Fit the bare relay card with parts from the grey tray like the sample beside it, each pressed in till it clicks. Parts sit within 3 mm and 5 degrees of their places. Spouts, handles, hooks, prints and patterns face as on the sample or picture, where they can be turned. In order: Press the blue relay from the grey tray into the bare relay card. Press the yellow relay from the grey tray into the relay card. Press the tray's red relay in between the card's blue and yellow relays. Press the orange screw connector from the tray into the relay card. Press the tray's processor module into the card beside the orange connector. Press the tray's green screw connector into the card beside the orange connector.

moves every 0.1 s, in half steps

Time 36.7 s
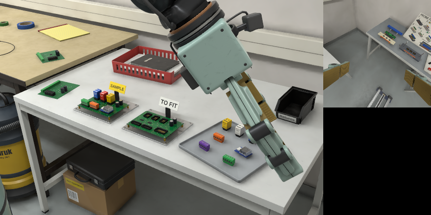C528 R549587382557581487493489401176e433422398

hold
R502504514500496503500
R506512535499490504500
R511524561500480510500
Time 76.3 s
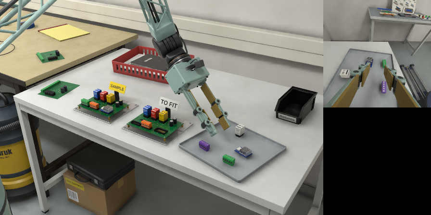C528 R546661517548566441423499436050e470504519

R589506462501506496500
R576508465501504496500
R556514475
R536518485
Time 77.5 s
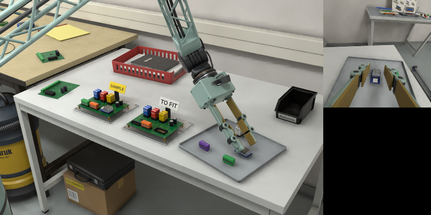C528 R565671508547564439421500439050e484516514

R500522500
hold
R499498502
R500500503500500500460
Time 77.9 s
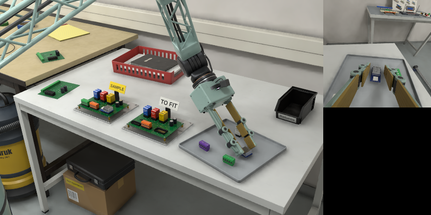C528 R565674508547564440421500439050e484518515

R500500500500500500460
R500500500500500500460
R500498500500500500460
R500500500500500500471
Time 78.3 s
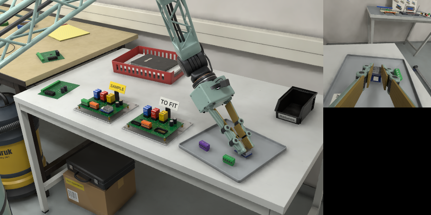C528 R565674509547564439421500439027e484518515

hold
hold
hold
R496478502
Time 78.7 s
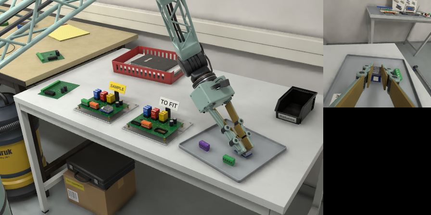C528 R564674508547564439421500439027e484518515

R488458506
R461446518502496501500
R433452529500494503500
R412462537499492502500
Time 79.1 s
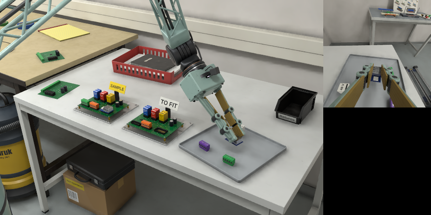C528 R554663513550565443424501435027e477508515

R405478539499490502500
R401490541499490502500
R400494543499490502500
R401496541499488502500
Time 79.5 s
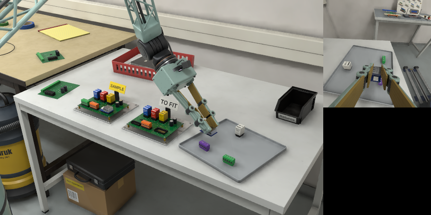C528 R534661522555565448431501428027e461500522

R401500541499488502500
R400502543499488502500
R402502544499490502500
R403502542499490502500
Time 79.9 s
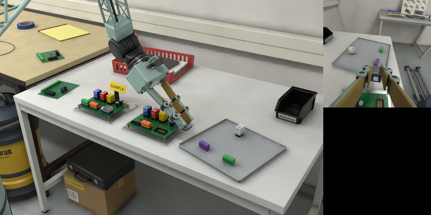C528 R513661532561564453438501422027e445497530

R407504540499492502500
R419508534499494502500
R437512527
R460520517499500502500
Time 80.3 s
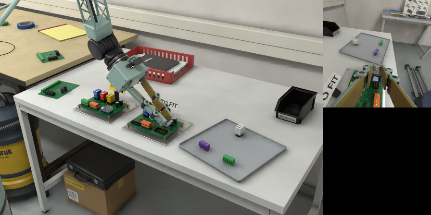C528 R497662539563564456442501419027e431498536

R480526510499500502500
R494520505
hold
hold
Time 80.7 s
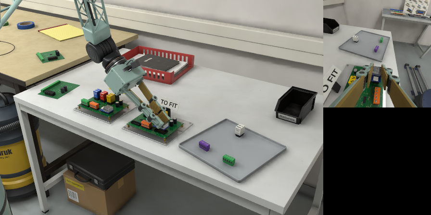C528 R496666540563564455442500419027e429501539

hold
R500506497
R498512499
R500516500
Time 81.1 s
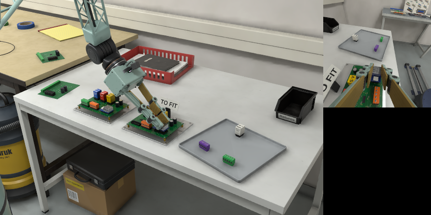C528 R495667539562564455442500419027e429502539

R500514500
R500518497500500503500
R501524498502500504500
R501528498
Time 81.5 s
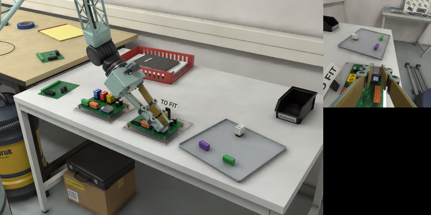C528 R495669539562565456442500419027e430503540

R502530497502500504500
R502526497
hold
hold
R501512498500500503500
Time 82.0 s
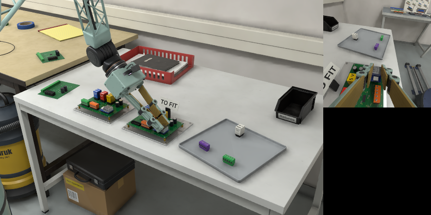C528 R495670539562564455441500419027e430504540

R501502498500500500500
R500498497
hold
hold
R500498500500500500511
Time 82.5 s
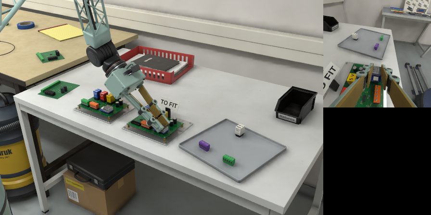C528 R495670539562564455441500419027e430504540

hold
hold
hold
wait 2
R506482495
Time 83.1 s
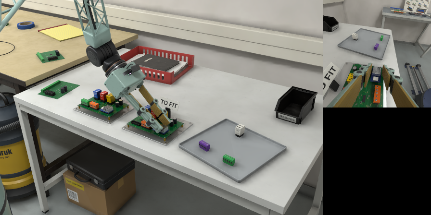C528 R495669539562564455441500419038e430504540

R515464486
R540458467502502501500
R565470451500504503500
R580482440499506502500
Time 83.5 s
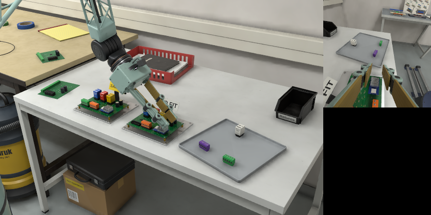C528 R501663535562565455441501419038e436496534

R583488437500506500500
R583494437500508500500
R584496435500508500500
R585500437498506499500
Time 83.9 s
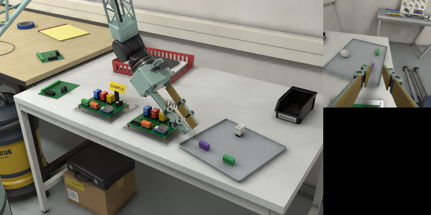C528 R519660521558566452437500423038e451494524

R584502435500506497500
R584502438501506498500
R581504439500506500500
R575506444
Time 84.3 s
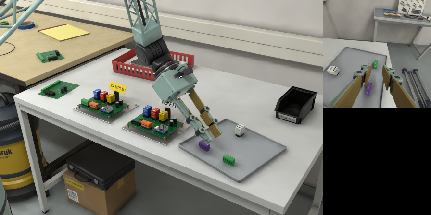C528 R539661505555566449432499426038e467495515

R565510451500502497500
R546514465
R530518477
R513512490
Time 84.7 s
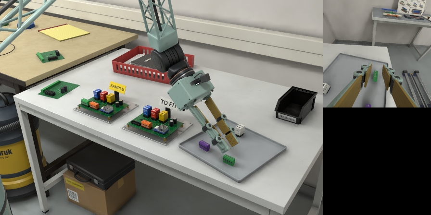C528 R549663497554566448431499428038e476497509

hold
hold
hold
R499524502
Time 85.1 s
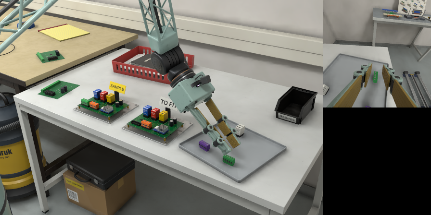C528 R550664496555565448432500427038e476498510

R498546503
R500554503
R499540502
R500522500
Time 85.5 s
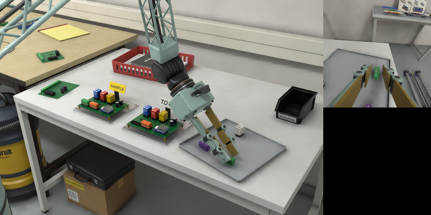C528 R550673497555565448431500427038e478506513

hold
hold
R500500500502500501462
hold
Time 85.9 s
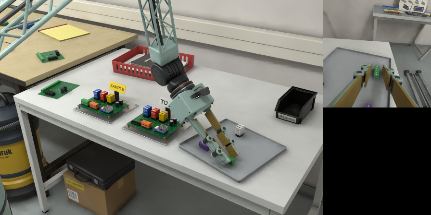C528 R550674497555565448432500427038e479507513

R500500500
hold
hold
hold
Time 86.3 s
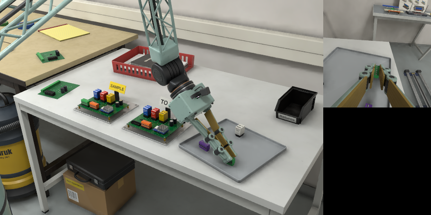C528 R550674497555566448431500427015e479507513

hold
hold
R496478502
R490454507
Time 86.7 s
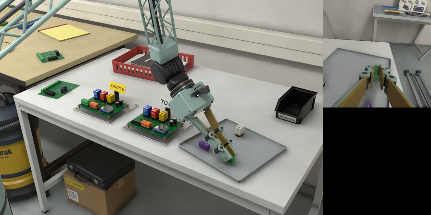C528 R549671497555566448432500427014e478505513

R466440525500500500500
R443444542500498500500
R423458555497498500500
R415472559497498500500
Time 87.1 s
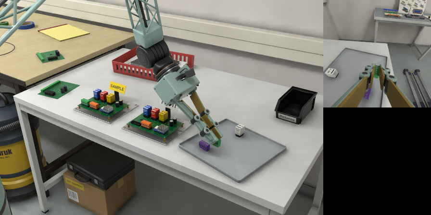C528 R536661506557566450433501425014e467495515

R412486564497498500500
R412490564499498502500
R411496565499496502500
R412500564499496502500
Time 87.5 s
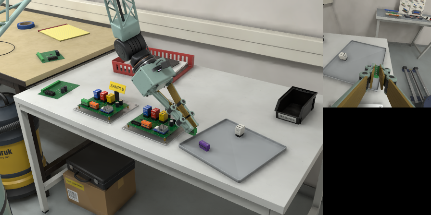C528 R520659519558565451435500424014e451493524

R412502564500496500500
R412502564500496503500
R409502564500496503500
R411502565500496503500
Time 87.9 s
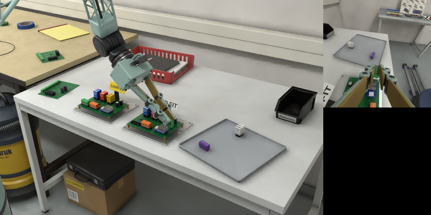C528 R499659534560565454439500421014e435494532

R411502565502496501500
R412504564
R412506564499496502500
R416510562499496502500
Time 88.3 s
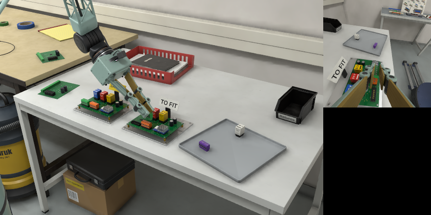C528 R480660548561565455441500419014e419496539

R430514550
R450522537
R474530521
R492532507
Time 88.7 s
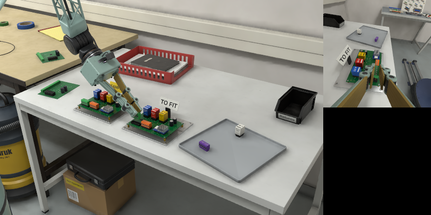C528 R471664555561565455441500419014e410501544

R500522500
hold
R500500500
hold
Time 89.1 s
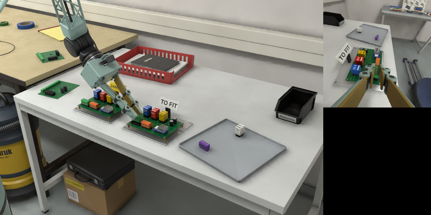C528 R471666555561566456441500419014e410503545

hold
hold
R500504500
R500510500
R500512500
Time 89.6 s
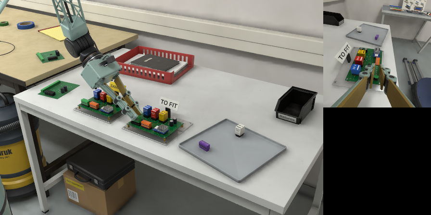C528 R471667555561566456441500419014e410504546

R500514500
R500518500502500501500
R501524498502500504500
R501528498
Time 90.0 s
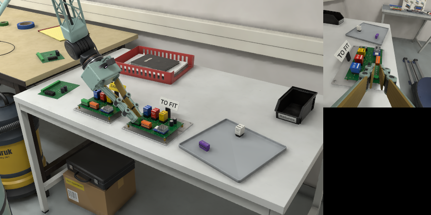C528 R471669555561566456441500419014e410506546

R502532497504500505500
R502530497
hold
hold
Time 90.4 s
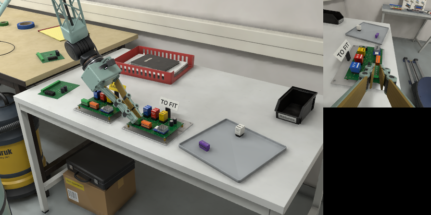C528 R471670555561566456441500419014e410506547

hold
R504532498
R504532498505500506500
R504534498
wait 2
R501516498502500504500
R500500500500500500500
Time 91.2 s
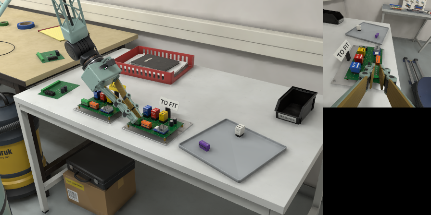C528 R471670555561566456441500419014e410506547

R500498500
R500496500
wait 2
R500496500500500500512
hold
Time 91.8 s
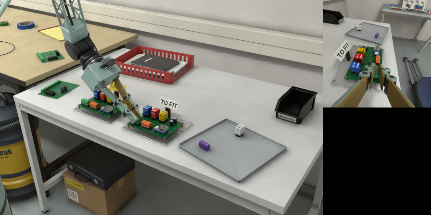C528 R471670555561566456441500419016e410506546

hold
hold
hold
hold
R500478500
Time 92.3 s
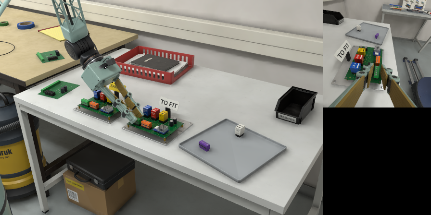C528 R471669555561566456441500419027e410505546

R499452502
R496424512
R492412527500500500540
R488412546498500499540
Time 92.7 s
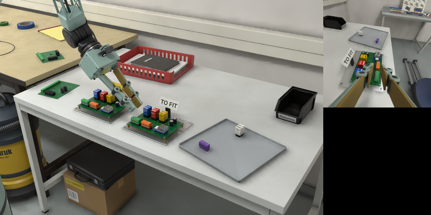C528 R470655557561566457442501419028e408494541

R484424558498502499540
R486446555498502499540
R491464538498500499527
R496484522
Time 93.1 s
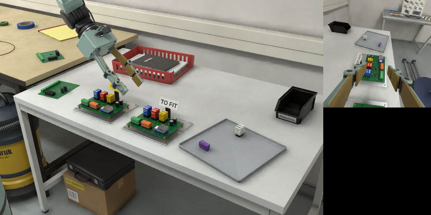C528 R467642568560566456441500419081e405490538

hold
hold
hold
hold
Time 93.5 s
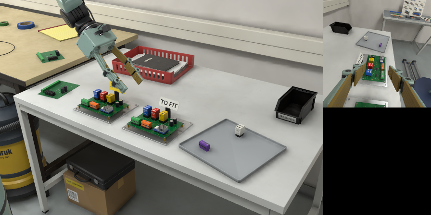C528 R467642569561566456441500419081e404490539

hold
hold
hold
hold
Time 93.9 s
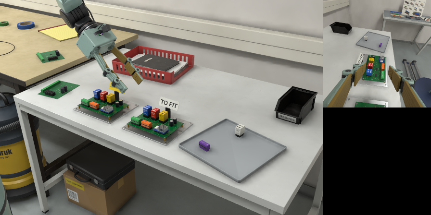C528 R467642569561566456441500419081e404490539

hold
hold
hold
hold
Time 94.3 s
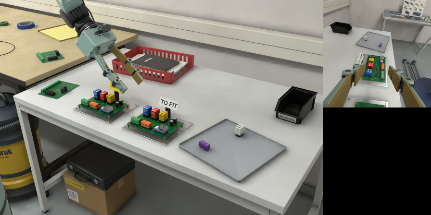C528 R467642569561566456441500419081e404490539

done
